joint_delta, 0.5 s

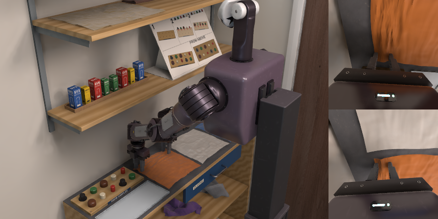R joints 24 -4 -3 52 7 -75 87, 559 -182 834, 1 0 -100, -100 0 -1, 28. L joints 43 -10 -29 23 -29 -62 -37, 563 22 834, 0 0 -100, -100 0 0, 32. Torso joints 916. Base. Camera -576 1154 1966, 58 -68 -45, -76 -64 -1

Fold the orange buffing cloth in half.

R483501496520504495499485 L472515491552481485526481 B500500500
